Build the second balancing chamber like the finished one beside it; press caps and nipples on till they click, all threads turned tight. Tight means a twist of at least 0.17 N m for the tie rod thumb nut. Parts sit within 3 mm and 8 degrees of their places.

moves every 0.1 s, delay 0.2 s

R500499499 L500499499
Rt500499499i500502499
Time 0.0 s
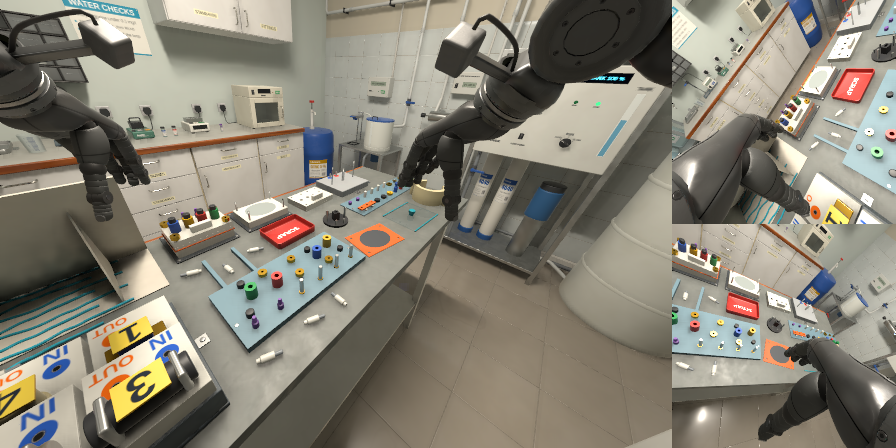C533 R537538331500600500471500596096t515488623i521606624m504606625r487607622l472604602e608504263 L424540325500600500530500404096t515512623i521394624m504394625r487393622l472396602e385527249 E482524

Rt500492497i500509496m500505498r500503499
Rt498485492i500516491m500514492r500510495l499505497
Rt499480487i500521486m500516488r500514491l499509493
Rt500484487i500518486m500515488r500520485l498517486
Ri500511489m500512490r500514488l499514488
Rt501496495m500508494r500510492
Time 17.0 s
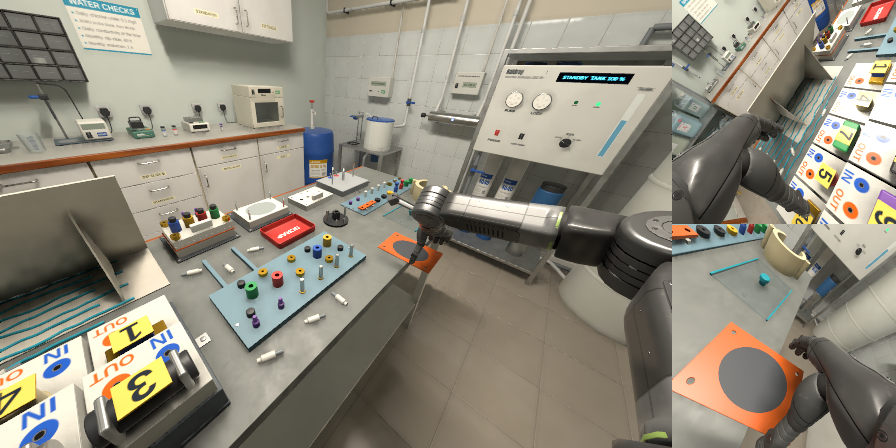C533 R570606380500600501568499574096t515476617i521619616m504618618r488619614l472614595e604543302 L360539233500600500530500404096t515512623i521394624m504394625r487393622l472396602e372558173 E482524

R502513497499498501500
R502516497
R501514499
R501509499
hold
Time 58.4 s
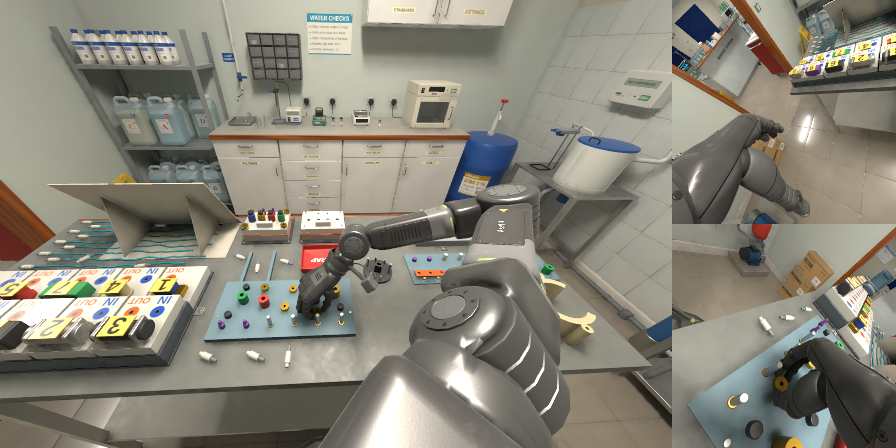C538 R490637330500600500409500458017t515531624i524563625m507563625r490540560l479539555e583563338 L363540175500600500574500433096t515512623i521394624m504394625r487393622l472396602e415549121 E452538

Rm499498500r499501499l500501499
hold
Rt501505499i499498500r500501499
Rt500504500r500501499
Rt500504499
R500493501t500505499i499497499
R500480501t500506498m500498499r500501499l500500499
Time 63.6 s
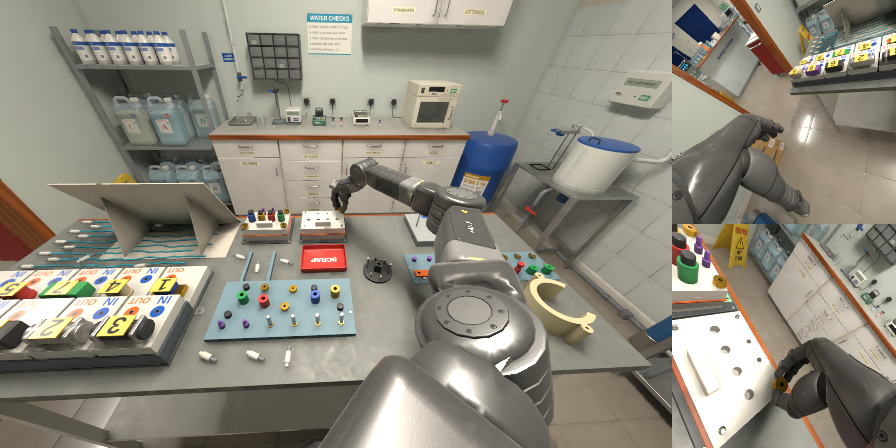C538 R506626431500600500452500588015t514531624i523561625m507562625r490543556l478542551e564570348 L363540175500600500574500433096t515512623i521394624m504394625r487393622l472396602e414549121 E452538

R499502502500551500500t503513496
R499501502500554499500
R499501502500555499500
R499501502500552499500
R499501501500545499500
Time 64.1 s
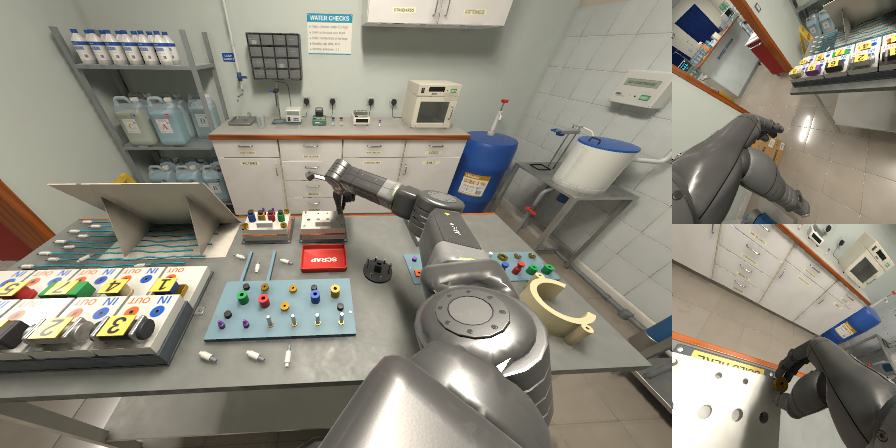C538 R506626431499600500534501594015t514531624i523561624m507562625r490543556l478542551e553575351 L363540175500600500574500433096t515512623i521394624m504394625r487393622l472396602e414549121 E452538

R500501501500539499500t503512497i499496499
R500501501500517500500t502505499i500498499m500498499
R500501501500488500500t500499500i500501500m500500499
R500501501500469500500t500498500m500500499e544502499
R500501501500457500500t500498500i500502500m500502500
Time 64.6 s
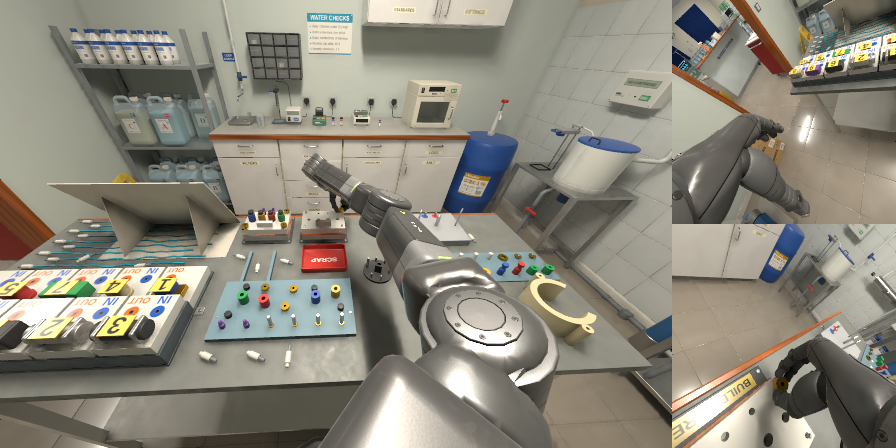C538 R507626431500600500586500550015t513532624i523561624m507563625r490543556l478542551e529575352 L363540175500600500574500433096t515512623i521394624m504394625r487393622l472396602e415549121 E452538

R500501500499449500500t500498500i500502500
R501501500500444500500i500501500
R501499500500442500500
R501498500500446500500e535488491
R500498500500453501500
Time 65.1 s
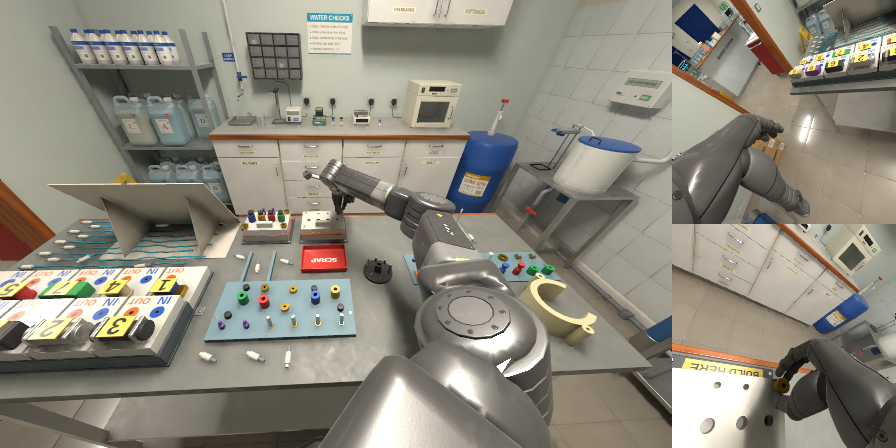C538 R506627431500600500527500596021t514528624i523563624m507564625r490543556l478542551e554575350 L363540175500600500574500433096t515512623i521394624m504394625r487393622l472396602e415549121 E452538

R500499500500458501500t501502500i500502501r500498506l501498505
R500500501500460501500t501505500i500499501m500497500r500497510l501497508
R500500501500461501500i500498501
R499499501500462500500t501503499i500501500m499500500r500499504
R499499501501484500500t501507498i500499499m500499499r500500499l500501500
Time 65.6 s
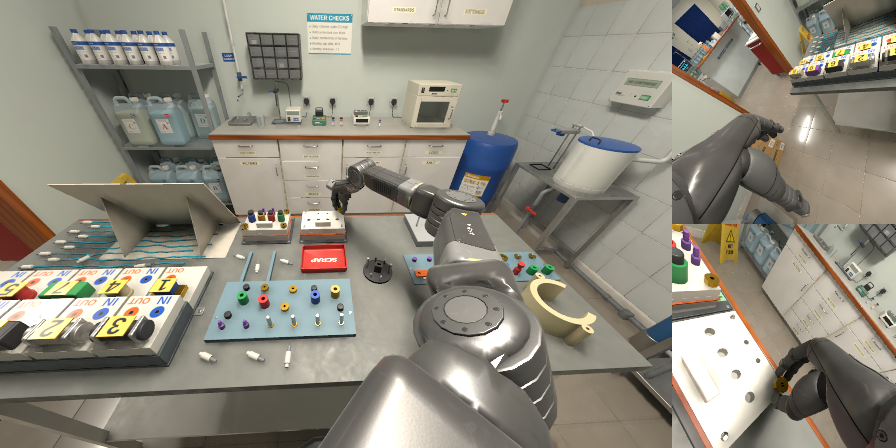C538 R506626431501600499446501584021t514529624i523564625m507564625r490541562l479540556e563572347 L363540175500600500574500433096t515512623i521394624m504394625r487393622l472396602e415549121 E452538

R499499501500513500500t501512496i499497498m500497498r500500497l500500497
R500499500500532500500t501514496i499495498m500496498r500500497
R498499500500538500500t501514496m500496499r500500497l501500498
R498499500501540500500i499495499r500500497l501501498
R498499501501541500500t503512497l501501498e493510501
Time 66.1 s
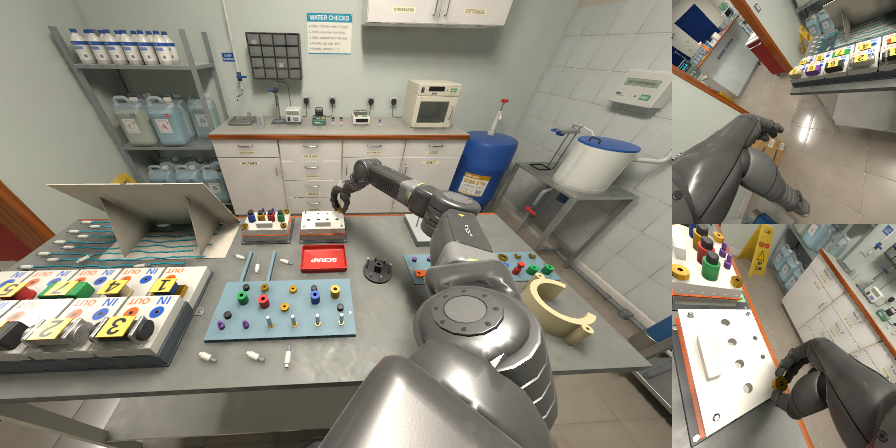C538 R507627431500600499439501579016t514531624i523562624m506561623r490540563l479539557e562573347 L363540175500600500574500433096t515512623i521394624m504394625r487393622l472396602e414549121 E452538

R498499502501547500500r500500497l500500498
R498499502500554500500l500500498
R498499502501557499500t504512497r500501497l500500498
R498499502501558499500
R498499502501552499500
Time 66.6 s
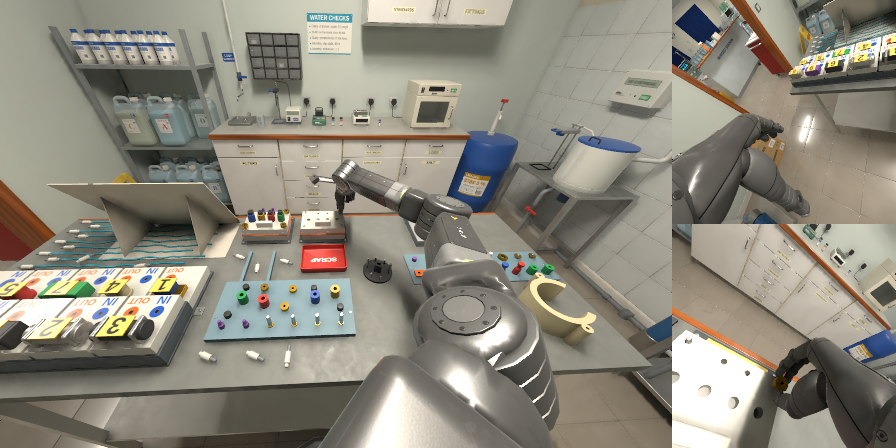C538 R506626431499600499515501599015t513531624i523562625m506561624r490540559l479540554e557576349 L363539175500600500574500433096t515512623i521394624m504394625r487393622l472396602e414549121 E452538

R498499502501544499500t505513496i500496499r499501498l500501499
R498499502501538499500t505512497r500501499
R499499502501517499500t502505499i500498500m500499500
R499499502501488499500t500499500i499500500m500499500r500499501l500499501
R500499502501469500500t500498500i499501500m500500499r500499501
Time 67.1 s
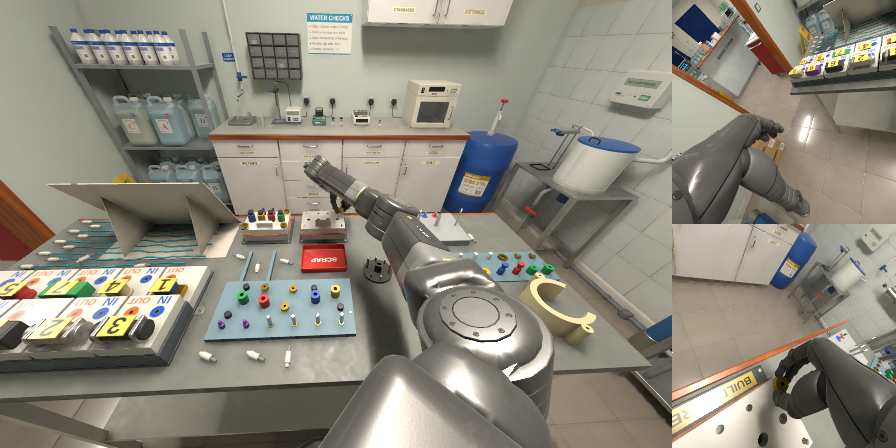C538 R506626431499600500585501553015t513531624i523562625m506561624r490542557l479541552e529578352 L363540175500600500574500433096t515512623i521394624m504394625r487393622l472396602e415549121 E452538

R500499502500458500500t500498500i500502500m500501500
R499499501500449500500t500498500m500502500
R499499500500444500500i500501500
R500499500500442501500i500499500
R501499500500447501500e536486492
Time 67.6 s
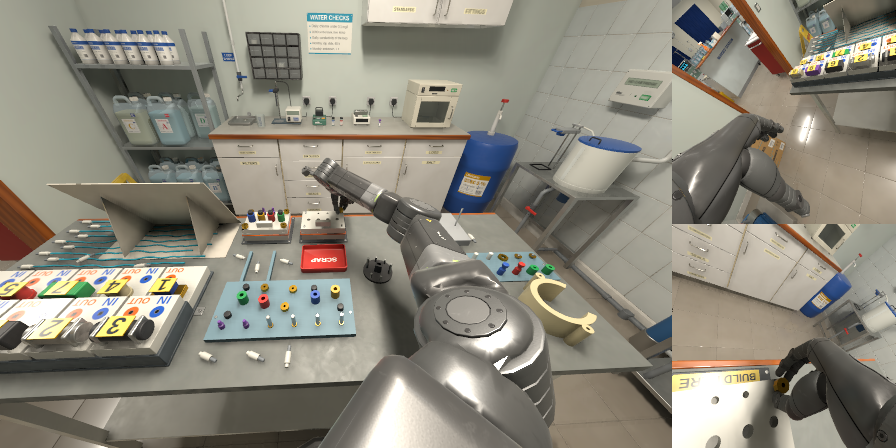C538 R506626431500600499546500589020t513528624i523564625m506563624r490541558l478540553e547580350 L363539175500600500574500433096t515512623i521394624m504394625r487393622l472396602e414549121 E452538

R501498500501453501500
R500498501501457501500t502502500i501500500m500500501r500499507l501499506
R500500501500459500500m500501501r500499508l501499507
R500500502500460500500t502508499i500498500m500498500r500500506l500500505
R500500501500463500500t501513497i499495499m500496498r500501499l500501499
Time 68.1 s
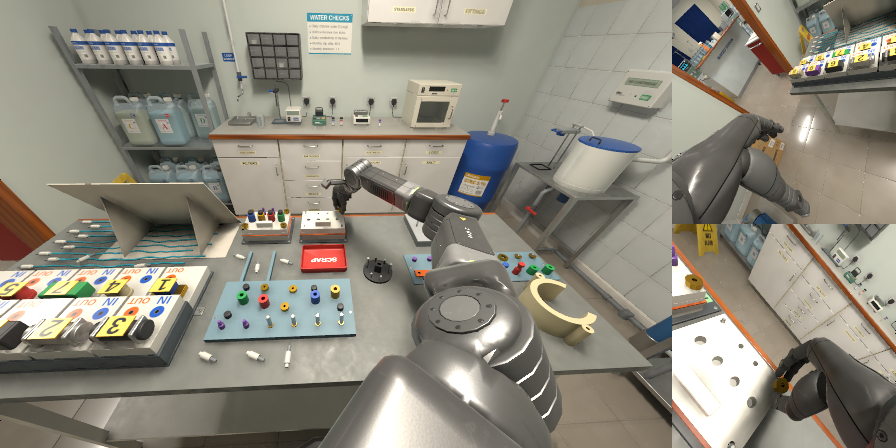C538 R506626431500600500457500590021t513528624i523563625m506564625r490540559l478539554e563575347 L363539175500600500574500433096t515512623i521394624m504394625r487393622l472396602e414549121 E452538

R499500501500488501500t501514496i499494498m500495498r500500497l501500497
R499499501500518500500t500514496i499494498m500495498r500500497l501501497
R499499501501535500500t500514496r500500497l501501498
R499500501501540500500l500500498
R498499501500542500500t502514496r500500497l500500498e498509498
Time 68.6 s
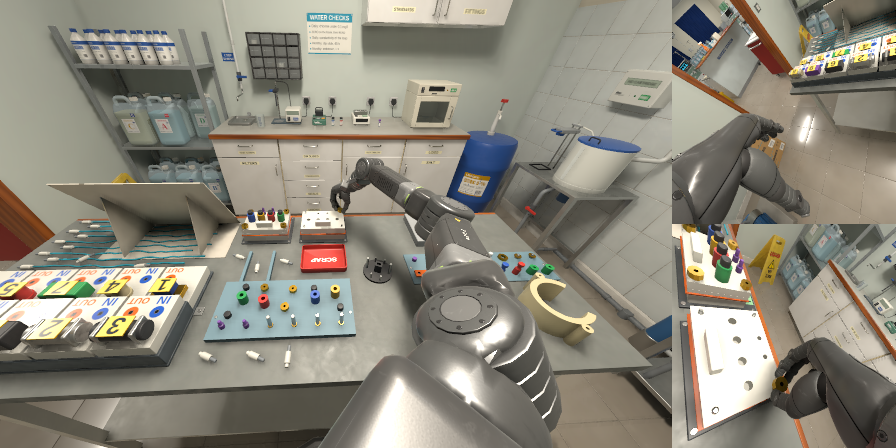C538 R506626431500600499431501573015t516531624i523561625m506561624r491540562l479539556e561576347 L363539175500600500574500433096t515512623i521394624m504394625r487393622l472396602e414549121 E452538

R498499501500545499500l500500498e485518500
R499500501500551499500r499501497l500501498
R499499501501556499500
R499499502501559499500
R499499502501557499500t503514496r500501499l500501499
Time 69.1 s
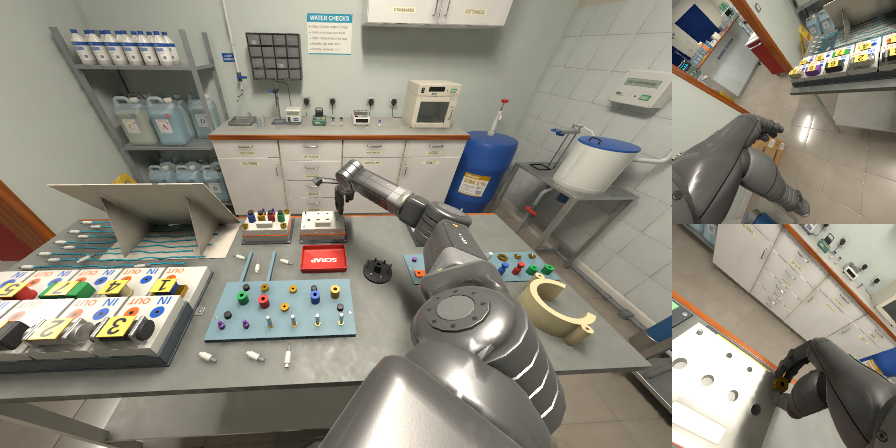C538 R506627431500600499502501600015t514531624i523561625m506561624r490540558l479540553e558581347 L363540175500600500574500433096t515512623i521394624m504394625r487393622l472396602e415549121 E452538

R499499501501550499500
R499499501501542499500
R499499501501532499500t503509497i499496499m500497499
R499499501501505499500t501503500i500499500m500499500
R499499501501479499500t500499500i500501500m500500499
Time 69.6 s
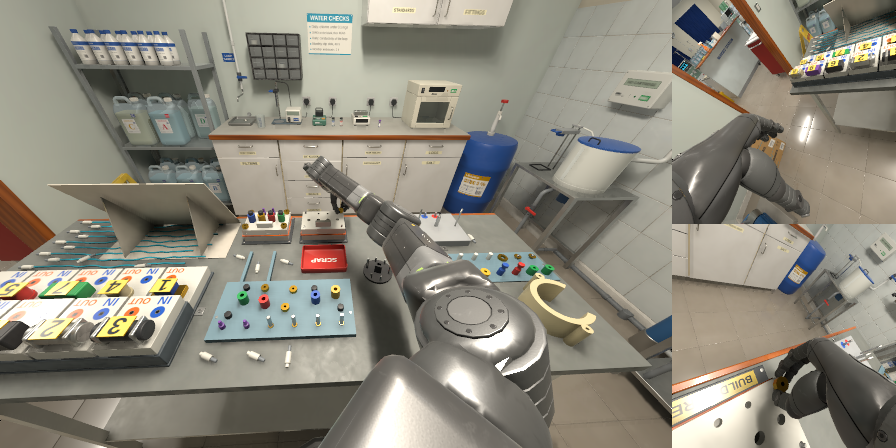C538 R506627431499600499580502559015t514531624i523561625m506561624r490542557l478542551e531582351 L363540175500600500574500433096t515512623i521394624m504394625r487393622l472396602e415549121 E452538

R500499501501464499500t500498500m500500499
R500499501501455500500t500498500i500502500m500502500e556504496
R500499501500447500500t500498500
R500500500500444500500i500501500
R500499500500443500500
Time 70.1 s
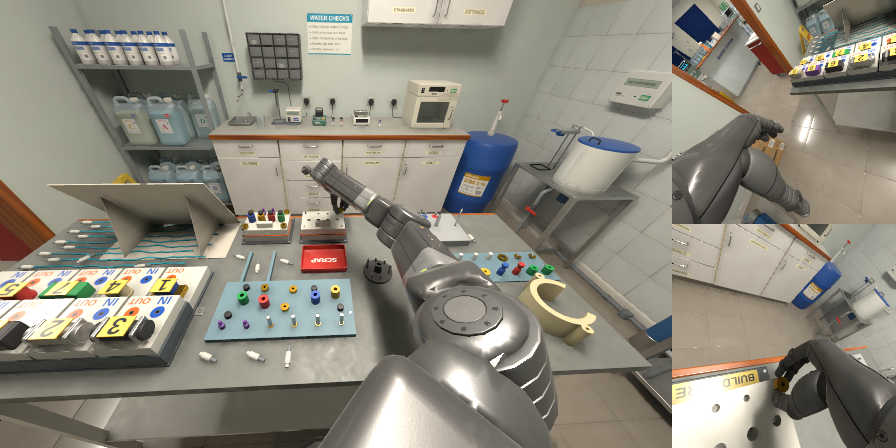C538 R506626431500600500556500583019t514529624i523563625m506563624r490542557l478542551e543584350 L363540175500600500574500433096t515512623i521394624m504394625r487393622l472396602e415549121 E452538

R501498500500448501500e531486494
R501498501500454501500
R501499502500458501500t501505500i500497500m500498501r500499510l501497508
R500500501500459501500m500497501
R500500501501460500500t501502499i500501500m500501500
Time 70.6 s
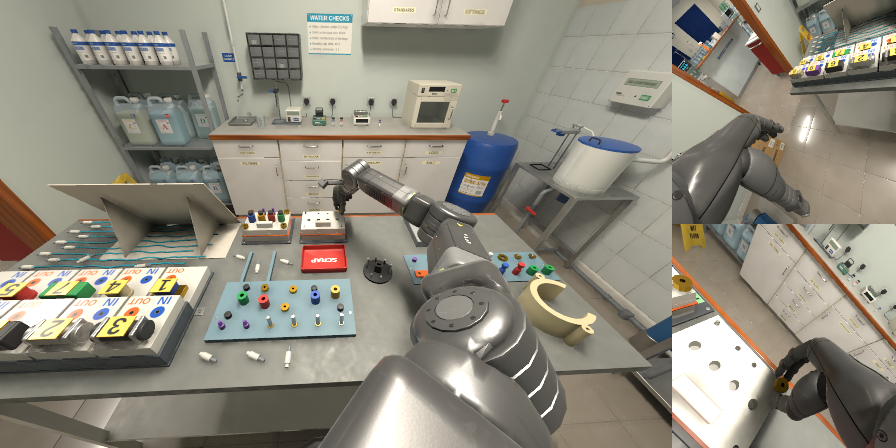C538 R506626431500600499464501593021t514528624i523564625m506564624r490542557l478542551e562579346 L363540175500600500574500433096t515512623i521394624m504394625r487393622l472396602e415549121 E452538

R499500502501474500500t500507498i500500499m500500499r500500501l500500501
R499500501500505500500t500512496i499497498m500498498r500500497l500500498
R499500500500529500500t501514496i499495499m500496498l501500497
R499500500500539500500t501514496r500500497e511506495
R498499501500543500500r500500497l501501497e497517496
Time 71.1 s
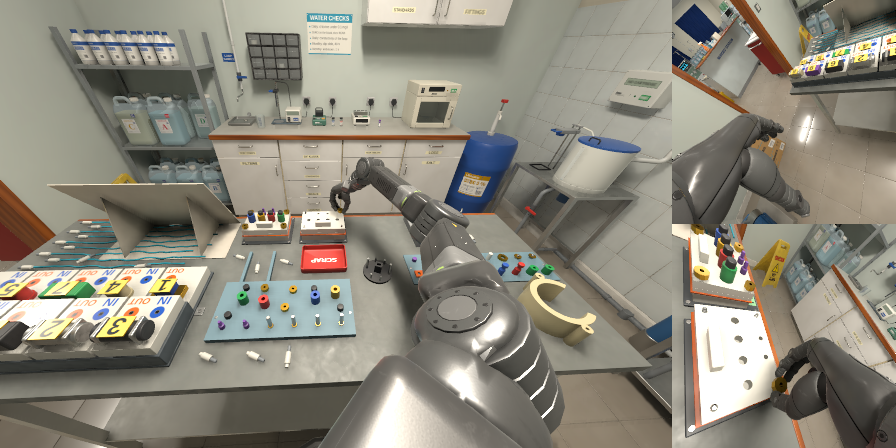C538 R506627431500600500427500569018t516529624i523562624m506563624r490540565l479539559e559580347 L363540175500600500574500433096t515512623i521394624m504394625r487393622l472396602e415549121 E452538

R498500501500547500500i499494499m500497500e483525498
R498500502500553500500r500500497l500500498
R498500502500557500500r500500497l500500498
R498499502501560499500t504513497l500500498
R498499501501558498500r500501497l500501498
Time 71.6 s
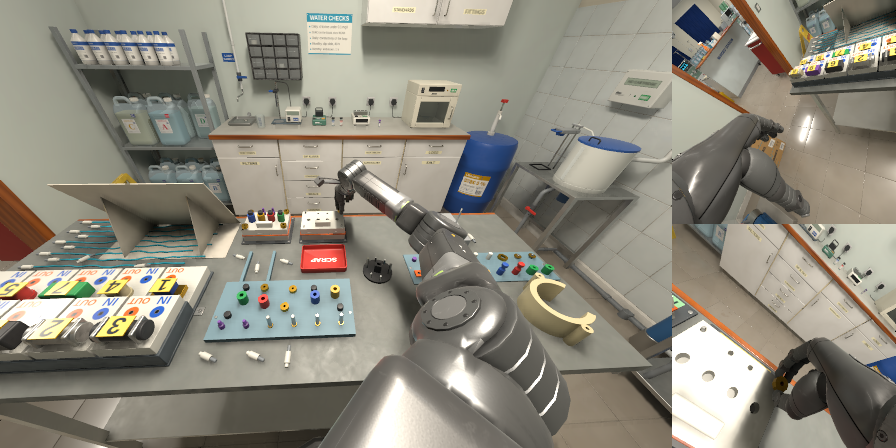C538 R506626431499600499497501600015t513531624i523561625m506561624r490540561l479539554e556587346 L363540175500600500574500433096t515512623i521394624m504394625r487393622l472396602e414549121 E452538

R498499501501552498500
R498500502500543499500
R499500502500537499500t506513496m499497498r499501499l500501499
R499499501501524499500
R499499501501511499500
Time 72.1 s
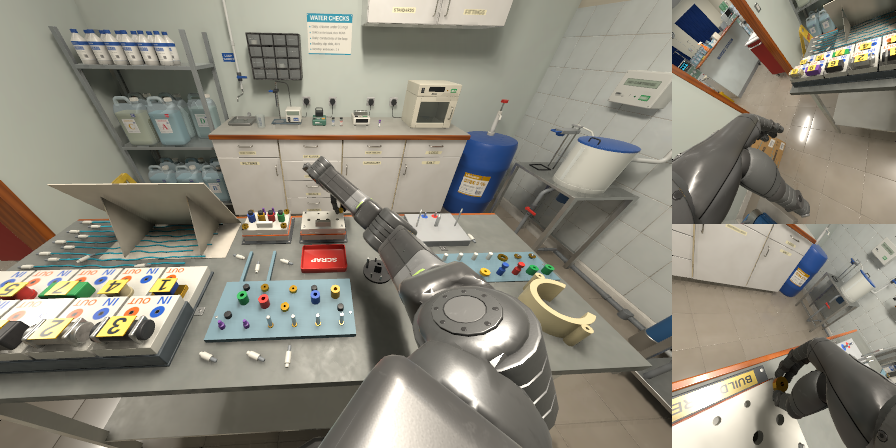C538 R506626431499600499579501561015t513531624i523561625m506561624r490541557l479540552e529586350 L363540175500600500574500433096t515512623i521394624m504394625r487393622l472396602e415549121 E452538

Ri499494498r500502499l500501500
hold
hold
R499500502501494500500t503506499i500496499m500498500r500499500
R499500502501485500500t500501500i500499500m500499500
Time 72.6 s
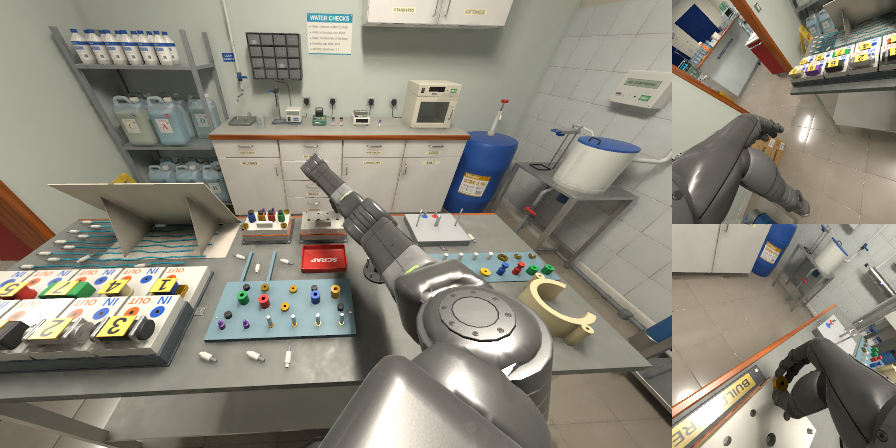C538 R506626431500600499590501543015t514532624i523562625m505562624r490543556l478542551e520581350 L363540175500600500574500433096t515512623i521394624m504394625r487393622l472396602e415549121 E452538

R500500502501471500500t500499500i500501500m500501500
R500500502501458500500t500499500i500501500m500502500
R500500501500450500500t500498500i500502500m500502500e560511494
R500500500500447500500
R501499500500445500500
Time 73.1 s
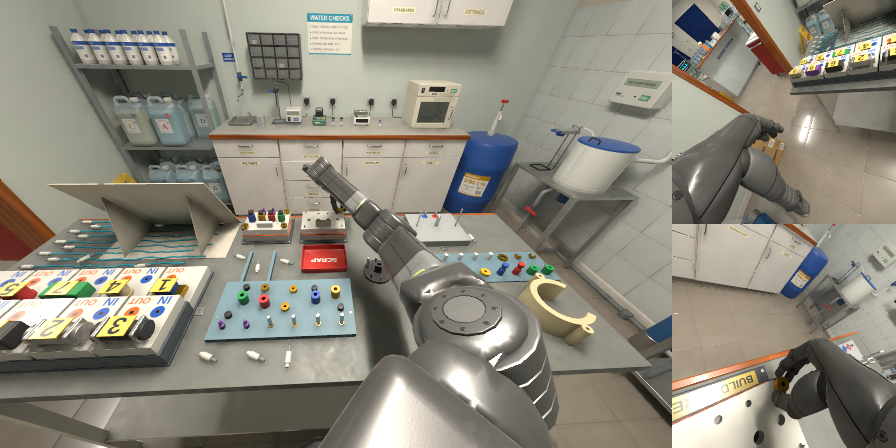C538 R506627431500600500567500574018t514530624i523563625m505563624r490542556l478542551e535588348 L363540175500600500574500433096t515512623i521394624m504394625r487393622l472396602e415549121 E452538

R501498500500446501500m500499500
R501498501500450501500
R500499501501454501500e518488499
R500500501501456500500t501504500i501496500m501498501r500498510l501497509
R501500501500457500500t501504499i500498499m501501500l501497508
